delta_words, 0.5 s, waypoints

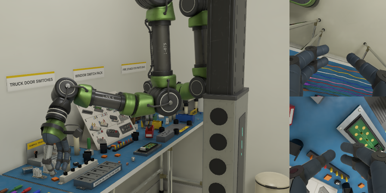R 1 443 1744, -4 99 -14, 40 -11 -91, 8, tips 0 -12 143, 12 13 144, -12 11 145. L -272 362 918, 0 100 0, -25 0 -97, 29, tips 0 24 145, 12 -23 146, -12 -23 146. Base. Camera 545, 0 16 99, 100 1 0

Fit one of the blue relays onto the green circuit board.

R right 115 up 59 away 140 tipaway 4 cw 23 tipleft 3 open 12t500494503i500505503m500506502 L right 0 open 1t500500500i500500500m500500500 B500500500
